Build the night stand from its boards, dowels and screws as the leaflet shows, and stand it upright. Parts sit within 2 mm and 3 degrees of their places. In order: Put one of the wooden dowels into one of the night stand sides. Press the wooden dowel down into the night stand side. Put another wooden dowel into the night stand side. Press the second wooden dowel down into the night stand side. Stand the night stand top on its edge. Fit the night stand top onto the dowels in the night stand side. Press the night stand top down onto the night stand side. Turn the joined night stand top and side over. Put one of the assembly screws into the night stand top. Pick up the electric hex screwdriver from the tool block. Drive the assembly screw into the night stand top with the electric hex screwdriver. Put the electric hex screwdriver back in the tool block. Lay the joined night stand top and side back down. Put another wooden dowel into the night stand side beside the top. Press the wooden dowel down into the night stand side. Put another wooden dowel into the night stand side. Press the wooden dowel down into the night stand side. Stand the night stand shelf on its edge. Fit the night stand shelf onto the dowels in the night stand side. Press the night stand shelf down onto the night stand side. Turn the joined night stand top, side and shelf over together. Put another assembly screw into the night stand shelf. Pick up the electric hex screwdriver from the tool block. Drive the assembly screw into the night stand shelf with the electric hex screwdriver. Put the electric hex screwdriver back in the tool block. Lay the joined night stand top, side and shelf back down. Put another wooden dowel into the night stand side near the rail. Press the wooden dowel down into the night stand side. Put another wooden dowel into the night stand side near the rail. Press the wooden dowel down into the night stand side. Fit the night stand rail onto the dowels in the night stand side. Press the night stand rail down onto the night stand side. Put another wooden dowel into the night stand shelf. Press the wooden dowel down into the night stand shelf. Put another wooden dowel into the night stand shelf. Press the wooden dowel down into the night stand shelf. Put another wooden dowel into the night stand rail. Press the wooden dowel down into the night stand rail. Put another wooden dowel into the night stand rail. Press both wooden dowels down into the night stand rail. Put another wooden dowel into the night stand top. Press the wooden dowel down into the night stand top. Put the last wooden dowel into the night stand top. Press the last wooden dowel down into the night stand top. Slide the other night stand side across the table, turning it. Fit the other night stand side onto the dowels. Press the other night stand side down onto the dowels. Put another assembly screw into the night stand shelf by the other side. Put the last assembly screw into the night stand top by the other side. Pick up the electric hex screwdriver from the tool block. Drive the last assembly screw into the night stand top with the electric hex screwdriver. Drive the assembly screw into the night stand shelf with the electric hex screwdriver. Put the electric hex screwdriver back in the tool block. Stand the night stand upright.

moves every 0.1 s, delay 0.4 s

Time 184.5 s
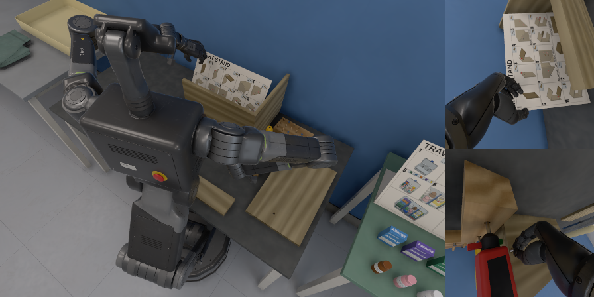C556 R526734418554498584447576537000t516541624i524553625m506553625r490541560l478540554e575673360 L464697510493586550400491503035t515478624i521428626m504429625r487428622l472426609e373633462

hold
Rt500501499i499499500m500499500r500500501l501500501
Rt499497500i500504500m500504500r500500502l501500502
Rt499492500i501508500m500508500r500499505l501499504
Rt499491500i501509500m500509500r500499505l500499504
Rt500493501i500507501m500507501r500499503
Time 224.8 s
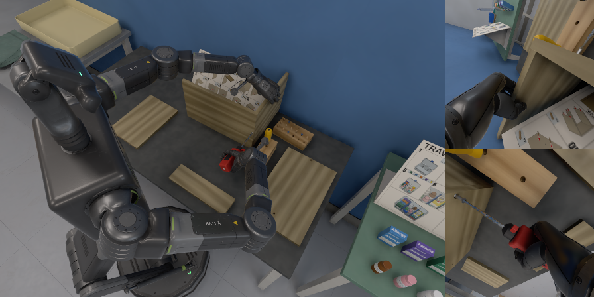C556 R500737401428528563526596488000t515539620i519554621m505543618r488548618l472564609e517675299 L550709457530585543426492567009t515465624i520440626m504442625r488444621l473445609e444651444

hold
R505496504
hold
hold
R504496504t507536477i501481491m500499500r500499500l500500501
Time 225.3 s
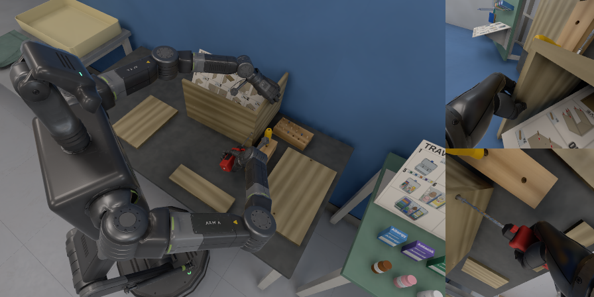C556 R501737402428528563526596488000t515539620i519554621m505543618r488548619l472563608e517675300 L550709457530585543426492567009t515465624i520440626m504442625r488444621l473445609e444651444

R504496504
R505496504
Rt507535478i500483493m500498499l502497499
R505495504
hold
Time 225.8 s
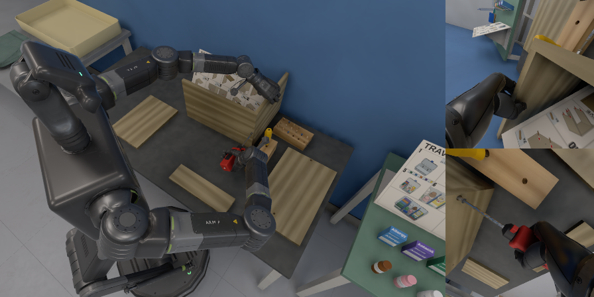C556 R501738402428528563526596488000t515540620i519554621m505543618r488548619l472563608e517675300 L550709457530585543426492567009t515465624i520440626m504442625r488444621l473445609e444651444

R505496504i500482492m500498500r500499500l500499500
hold
hold
R505495504 Lt507453469i499531484
hold
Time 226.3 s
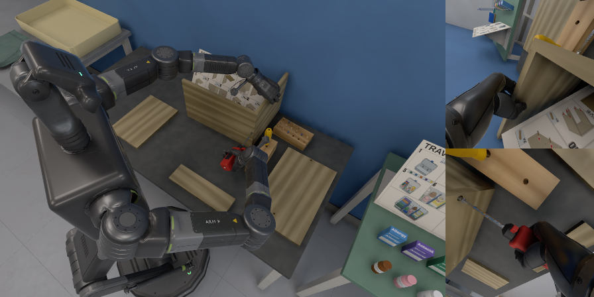C556 R501738403428528563526596488000t515540619i520553621m504543618r488549619l472563608e517675301 L550709457530585543426492567009t515465624i520440626m504442625r488444621l473445609e444651444

R505495504
hold
R505495504
hold
R505495504
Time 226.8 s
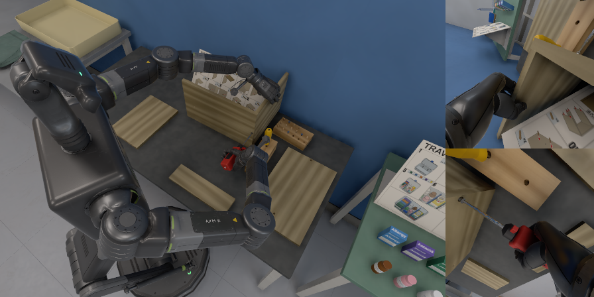C556 R502738403428528563527596487000t514540619i520553620m504544619r488550620l472564608e517675301 L550709457530585543426492567009t516465624i520440626m504442625r488444621l473445609e444651444

hold
R504495504
R505495504
R505495504
hold
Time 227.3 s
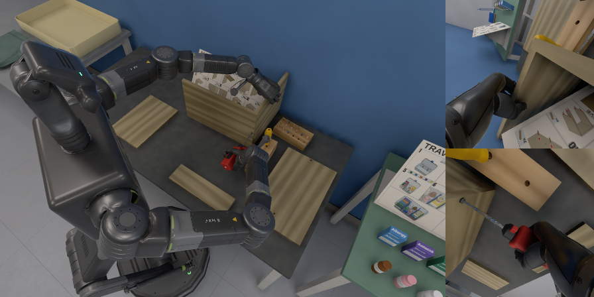C556 R502738403428529563527595487000t514540619i520553620m504544619r488550620l472564608e517675302 L550709457530585543426492567009t516465624i521440626m504442625r488444621l473445609e444651444

hold
R504495503m501497498l500499500
hold
hold
hold
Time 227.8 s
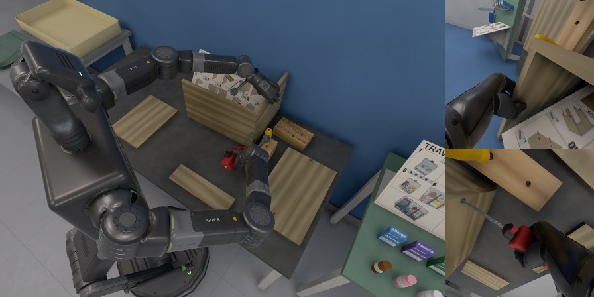C556 R502738404428529563527595487000t514540619i520553620m504544619r488550620l472564608e517675302 L550709457530585543426492567009t516465624i521440626m504442625r488444621l473445609e444651444

hold
R501497500
R498499498e499504498
R497499497501500502500
R497497496500500500500
R498496496500500501500
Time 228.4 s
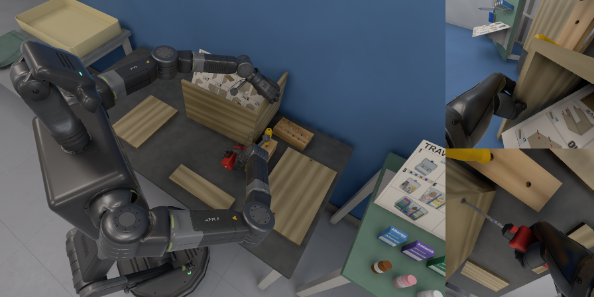C556 R502738404428530563528595486000t515540619i520553620m504543619r488550620l472564609e517675303 L550709457530585543426492567009t516465624i521440626m504442625r488445621l473445609e444651444

R497497495
R496498494
R495498492
R493499490
R491499487
